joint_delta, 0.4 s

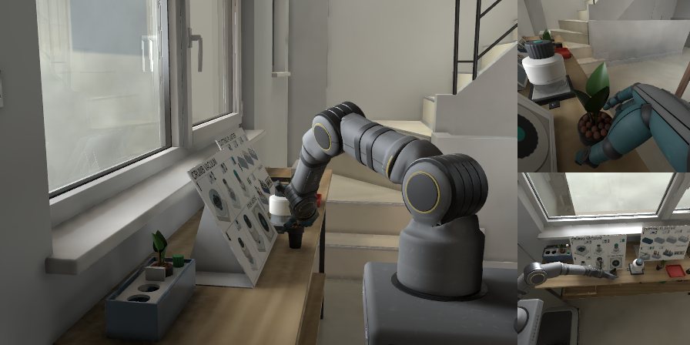R joints 46 67 -20 69 98 -17 -2, 342 -597 61, 49 -49 -72, -71 -71 0, 46, tips 13 -1 104, 13 79 106, 5 36 62. Torso joints 501. Base. Camera 216 908 487, 15 -97 -18, -99 -15 0

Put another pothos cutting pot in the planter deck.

R502505502492502499497492t500507500i500493500m500500500 B500500500
